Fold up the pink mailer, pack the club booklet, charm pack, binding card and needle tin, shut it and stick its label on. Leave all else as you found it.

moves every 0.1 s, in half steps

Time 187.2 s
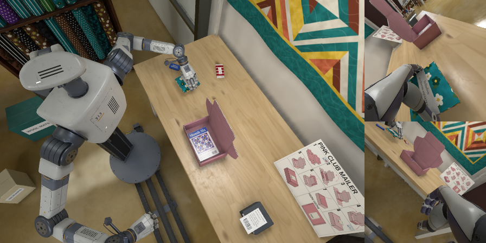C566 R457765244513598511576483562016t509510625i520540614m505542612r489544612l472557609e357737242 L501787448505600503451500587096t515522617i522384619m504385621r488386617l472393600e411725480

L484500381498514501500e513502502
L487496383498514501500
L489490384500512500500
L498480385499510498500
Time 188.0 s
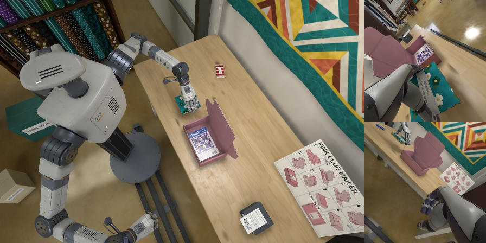C566 R457765244513598511576483563016t509510625i520540614m505542612r489544612l472557609e357737242 L503777405505600501461501592096t515522617i521384618m504385621r488385617l472393600e428728480

L541454402e604522470
L548472397m500507502r500504502e604538451
L551486394e598554430
L552496392e588562414
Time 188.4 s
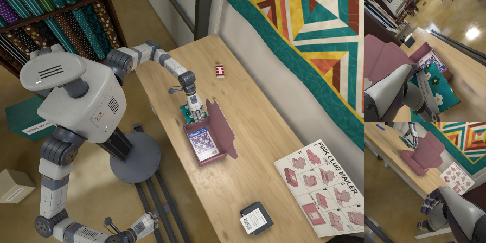C566 R457765244513599511576483563016t509510625i520540614m505542612r489544612l472557609e357737241 L512772385505600502461500592096t515521618i521384618m504385621r488385617l472393600e448734472

L552498392r500506502e580562402
L554500391e574554395
L553500394e570542395
L553500394e563534392
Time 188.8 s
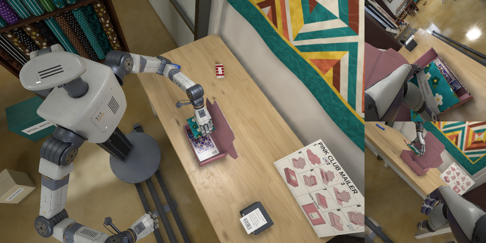C566 R457765244513599511576483563016t509510625i520540614m505542612r489544612l472557609e357737241 L522772364505600501461501592096t515521617i521384618m504385621r487386617l472393600e463745452

L550504397
L540520414
L529538439
L515532468
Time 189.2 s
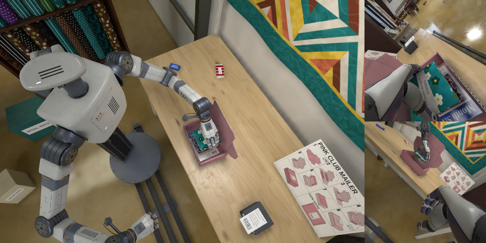C566 R457765244513598511576483562016t509510625i520540614m505542612r489544612l472557609e357737242 L529776350505600502461500592096t515521617i521384618m504385621r487386617l472393600e472749435

L505514490
hold
hold
Lt497496501m501508502r501506503
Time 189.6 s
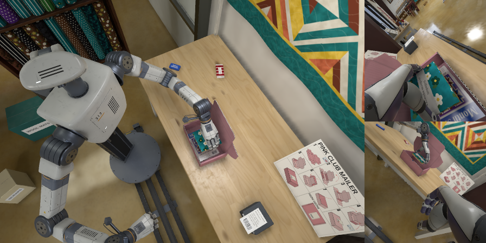C566 R457765244514598511576483562016t509510625i520540614m505542612r489544612l472557609e357737242 L530778348505600501461501592096t515521617i521384618m504385621r487386617l472393600e472750433

hold
hold
L503500501r501509503
hold
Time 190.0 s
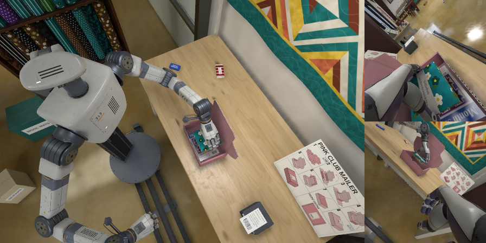C566 R457765244513598511576483562016t509510625i520540614m505542612r489544612l472557609e357737242 L530778348505600501461501592096t516522617i521384618m504386621r488386618l472393600e472750434

hold
hold
L499510498500502500500
L499522498
L497542499
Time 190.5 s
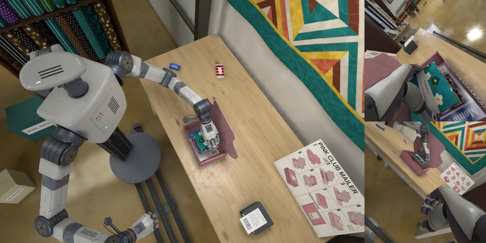C566 R457765244513598511576483562016t509510625i520540614m505542612r489544612l472557609e357737242 L530780348505600501462501592096t516522617i521384618m504386621r488386618l472393600e471750433

L498552501
L500560500
L500560500
L499554498
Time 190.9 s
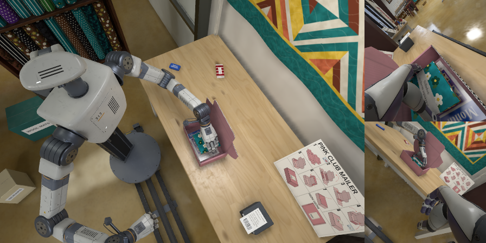C566 R457765244513598511576483562016t509510625i520540614m505542612r489544612l472557609e357737242 L530789348505600501462501593096t516522617i521384618m504386621r488386618l472393600e468752433

L500546500
L500536500
L498528501
L498516501
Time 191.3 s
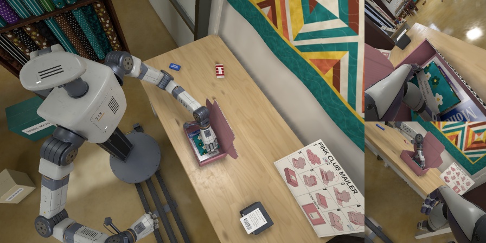C566 R457765244513598511576483562016t509510625i520540614m505542612r489544612l472557609e357737242 L530799348505600501462501593096t516522617i521384618m504386621r488386618l472393600e466754432

hold
Lt496496501i501506503
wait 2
Lt499498501i500503501m500504501r500504501
Lt500499500i499500500m499500500r499500500
Lt500502499i500498498m500498498r500498499l500498498
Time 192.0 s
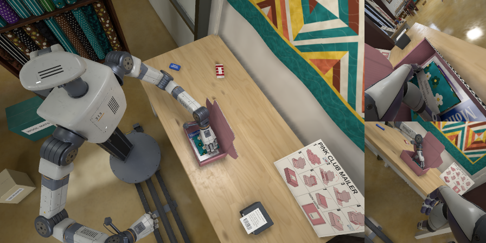C566 R457765244514598511576483562016t509510625i520540614m505542612r489544612l472557609e357737242 L530799348505600501462501592096t516523617i521383618m504384621r487385617l472393600e466754432

Lt500504498i500496497m500496497r500496497l500496497
Lt501509495i500491492m501489491r501489492l499486488
Lt499509493i500491492m500489491r500491492
Lt498506494i500495496m500493494r500492494l499491491
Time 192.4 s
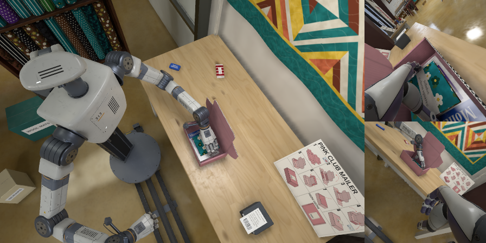C566 R457765244513598511576483562016t509510625i520540614m505542612r489544612l472557609e357737242 L530799348505600501462501593096t516533611i521374610m504374612r488375610l471380589e466754432

Lt498501498m500499499r500497497
Lr500499499
Li500501501
L500492500
L500476500
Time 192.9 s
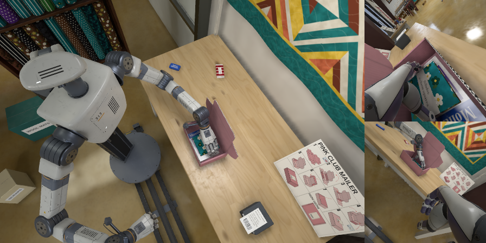C566 R457765244513598511576483562016t509510625i520540614m505542612r489544612l472557609e357737242 L530798348505600501462501593096t515532610i521375611m504374612r488374608l471380589e466754432

L502456499
L502440499
L500428500
L500420500
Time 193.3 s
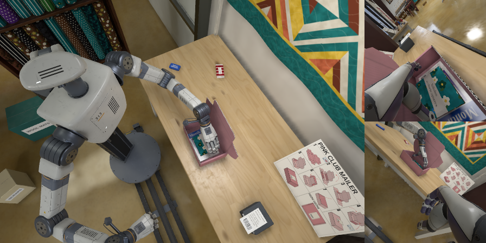C566 R457765244514598511576483562016t509510625i520540614m505542612r489544612l472557609e357737242 L530786348506600501462501592096t515532610i521375611m504374612r488374608l471380589e469752433

L496414508
L486414521
L472428544
L454454567
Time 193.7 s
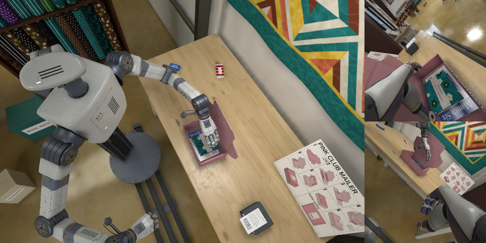C566 R457765244514598511576482562016t509510625i520540614m505542612r489544612l472557609e357737242 L526771354506600501462501592096t515532610i521375611m504374612r488374608l471380589e472748438

L441476587e451484586
L437486593
L450490574
L473496540
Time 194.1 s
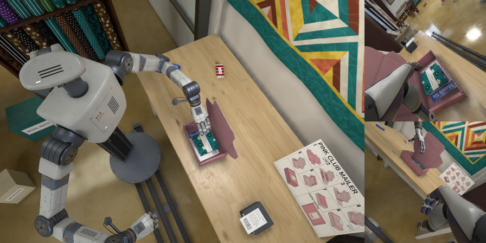C566 R456764244514598511576482562016t509510625i520540614m505542612r489544612l472557609e357737242 L516768368506600501462502592096t515532610i521375611m504374612r488374608l471380589e462744455

L493500511
hold
hold
L486500542500492500500t500496503i500506505m500506505r500505505l501506506
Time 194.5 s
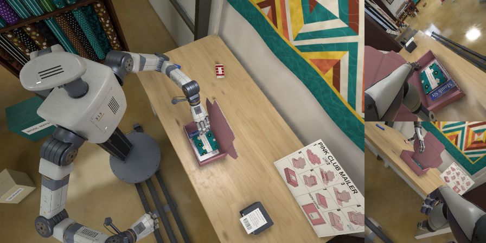C566 R457765244513598511576483562016t509510625i520540614m505542612r489544612l472557609e357737242 L515768370505600501462501592096t515532610i521375611m504374612r488374608l471380589e461743457

L470502585500486500500t500490507i500512509m500512509r500512509l501512510
L460504613500482500500t500488508i500513509m500512509r500512509l500512510
L460504613500480500500i500514509m500513508r500513508l500511508e405446586
L462510612501478502500t500495503i500513506m500513505r500513506l500510506e394454569
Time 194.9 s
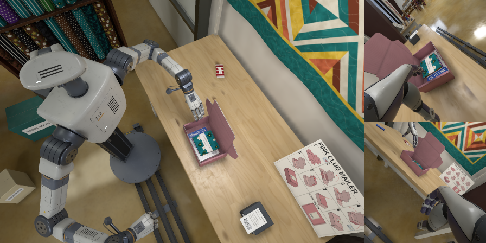C566 R456764244514598511576482562016t509510625i520540614m505542612r489544612l472557609e357737242 L508769391506600501450502587096t515520619i521390622m504389623r488388619l472395602e446734473

L462516608503474501500t500497502i500513504m500513503r500513504l501510506e383468547
L464522607503470501500t500495503i500511502m500512501r500512501e372482527
L467528609502468499500t500492504i500507501m500506501r500506500
L488530610500466500500t500487504i500505500m500505500r500504500
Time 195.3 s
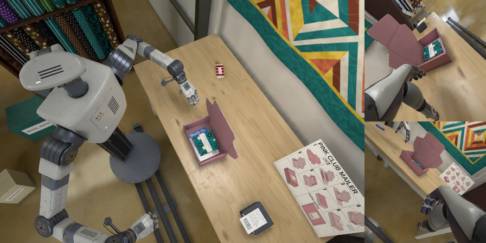C566 R456765244514598511576482562016t509510625i520540614m505542612r489544612l472557609e357737242 L501773412505600502434502575096t515513623i521404625m504402625r488402622l473403606e422730479

L514526611500464500500t500486503m500504500r500503500l500501501
L543520604503464501500i500501500m500503500
L560514599503466501500t500495500
L574508590502470499500t500499500i500502500m500501500
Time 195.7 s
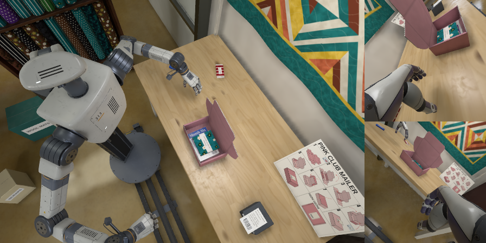C566 R457765244514598511576482562016t509510625i520540614m505542612r489544612l472557609e357737242 L510777432504600503418501558081t515501625i521405625m504406625r488405622l473405607e414730478

L578506589500472500500t500494501i500505501m500502500
L579504586500472500500t500498500i500501500m500501500
L580504588502470499500t500500499i500498500m500499500
L581504586502470499500
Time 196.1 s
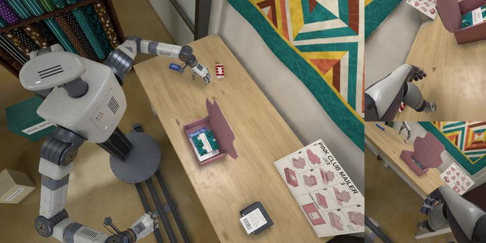C566 R457765244513598511576483562016t509510625i520540614m505542612r489544612l472557609e357737242 L525777449503600504409501541078t515499625i521407626m504406625r488405622l473406607e422730479

L582506588502472499500
L580504588502472499500t500501500
L580504588502472499500
L579504586500472500500
